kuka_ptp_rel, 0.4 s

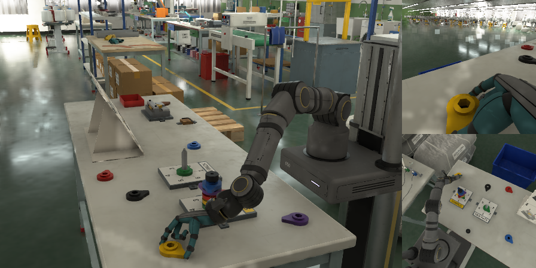R joints -24 66 14 65 89 -46 -10, 663 248 10, 59 34 -73, 49 -87 0, 46, tips 14 0 105, 13 80 106, 5 37 57. Torso joints 513. Base. Camera 904 1057 585, -33 -89 -32, -94 35 0

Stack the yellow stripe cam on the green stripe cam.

PTP_REL {A1 0.69, A2 -3.24, A3 0.89, A4 1.90, A5 1.25, A6 -0.60, A7 -1.92}
GRIP(31.2)
SET_middle({middle_x 0.0, middle_y 0.1, middle_z -1.4})
